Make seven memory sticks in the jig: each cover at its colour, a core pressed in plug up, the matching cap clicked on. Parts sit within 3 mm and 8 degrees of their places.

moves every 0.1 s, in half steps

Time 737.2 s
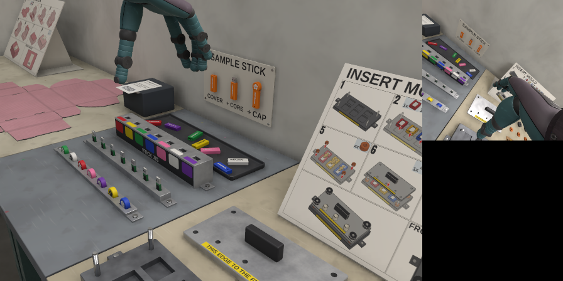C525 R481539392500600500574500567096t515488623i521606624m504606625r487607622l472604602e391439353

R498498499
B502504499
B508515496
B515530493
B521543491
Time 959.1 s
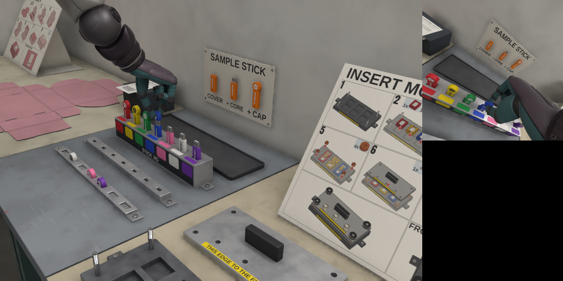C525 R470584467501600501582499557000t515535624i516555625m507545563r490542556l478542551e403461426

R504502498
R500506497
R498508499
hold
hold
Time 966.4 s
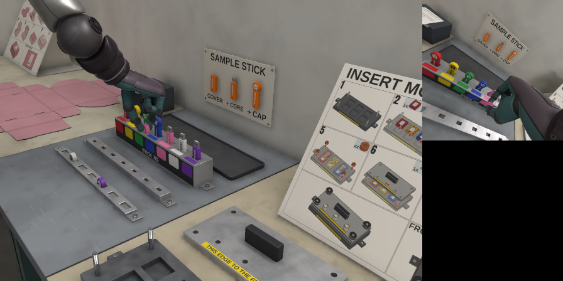C525 R468585453504600503582495557000t515535624i516555625m506544564r490541557l478541552e396461431

R588476534e564500457
R561488524r500501499l500500499e546506476
R532496511e525508492
Re510508500
hold
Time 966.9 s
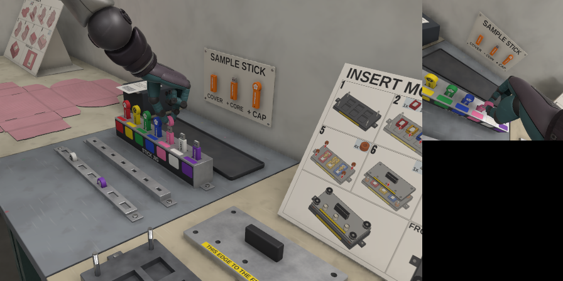C525 R478583457504600503582495557000t515535624i516555625m506545563r490542556l478541551e405462426

R498500499
hold
hold
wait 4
R500502497499500502500
R501504498
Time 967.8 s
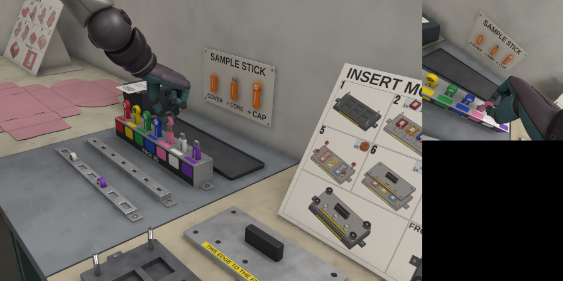C525 R478583457504600503582495557000t515535624i516555625m506545563r490542556l478541551e405462426

R501506498
R500508497499498502500
R500508497
R500508497
hold
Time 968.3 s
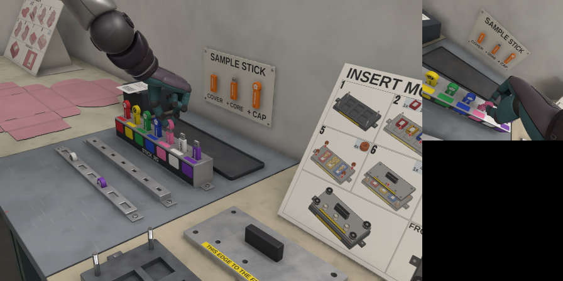C525 R478585457503600502582497558000t515535624i516555625m506545563r490542556l478541551e406463426

hold
hold
R498508499500502500500t502514496i502488496
R498518499t503523491i504479490m500500501r500500501l501500501
R498526499t504528487i506473486
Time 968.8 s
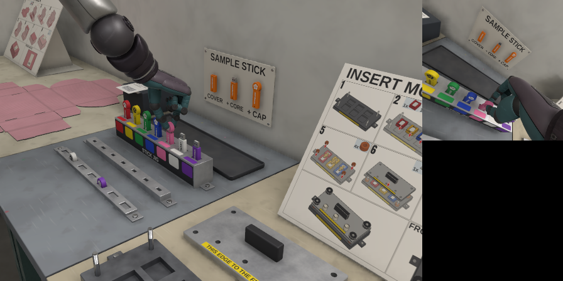C525 R478587457503600502582497557000t515536623i516555625m506545564r490542556l478541551e406464427

R498526496i506471485m500500499r500501500
R497520495t504528487m500500499l500500499
R497516495
R498498496
R498482496
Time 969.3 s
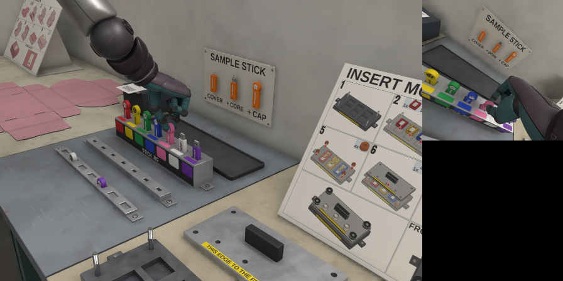C525 R478588457503600502582496557000t515537623i516555625m506545563r490543556l478541551e406465429

R500480497e494484485
Re494488492
R497488497
hold
hold
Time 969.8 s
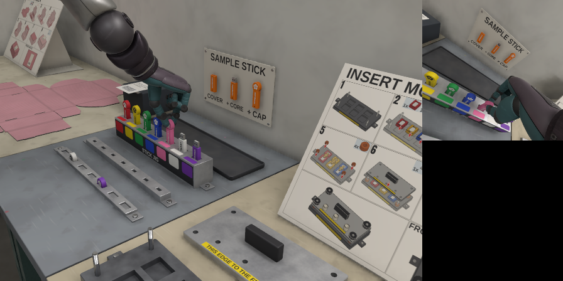C525 R478585457503600502582497557000t515537623i516555625m506545563r490543556l478541551e405463427

hold
R500508497
R500514497t502521491i504477489
R498516499t501507498i502492497
R498512499t500499500i500501500
Rt500497500i499503500
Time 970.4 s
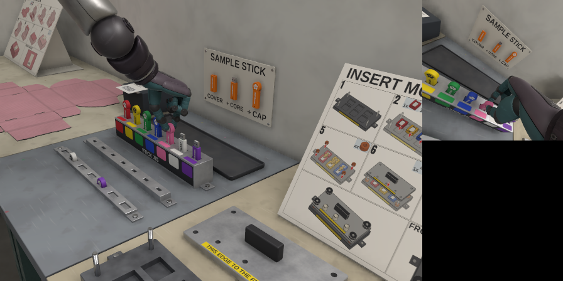C525 R478588457503600502582497557001t515535624i517556626m506545563r490543556l478541551e406465429

Rt500495500i499505500
Rt500494500i498507499m500498503r500498503l500500503
Rt500496501m500499507r500499503l500499503
Rt500499501i499504500m500499505r500498506l501498506
Ri500501501m500500503l500499503
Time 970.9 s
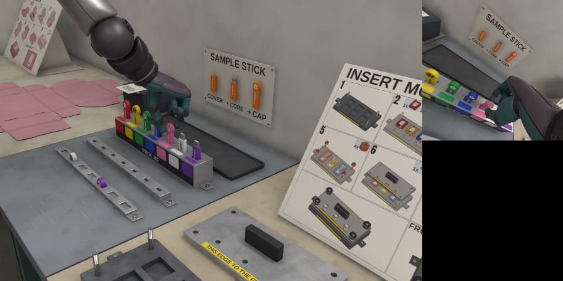C525 R478588457503600502582497557009t515529624i515564625m507543569r490541561l478540555e406465429

Rm500500502
R500490497i500499500r500500502l500500502
R500472497m500500502r500500502
R481458498m500500502r500500502
R453452497m500500502r500500502l501500502
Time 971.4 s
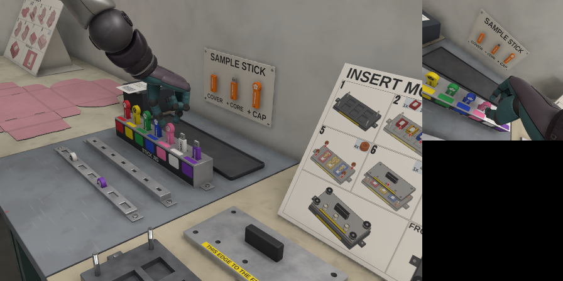C525 R477584457503600502582497557008t515530625i515564625m507543571r490541565l478540558e405462426

R418466499m500500502
R393490500m500500502
R382514501501500498500
R381530500m499501502
R385538498r500499500
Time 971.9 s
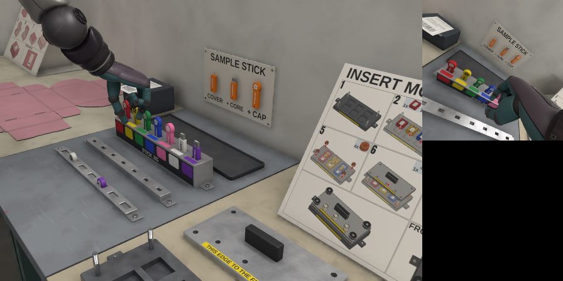C525 R455584458503600503582496557008t515530625i515564625m506543574r490541566l479540559e387459432

R386544497
R388548498e399546562
R388552498
R390556498
R393562497501500498500
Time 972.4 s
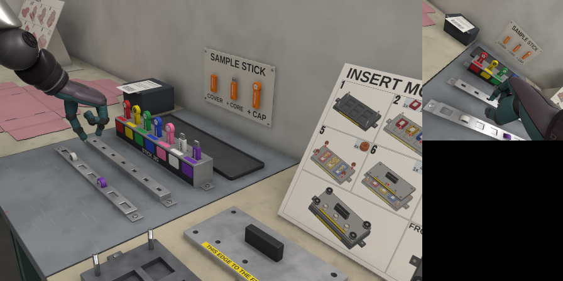C525 R432595458504600503582495557009t515530625i515564625m506544574r490540566l479540559e366468445

R413558495
R443544497
R473524498
R491510498
hold
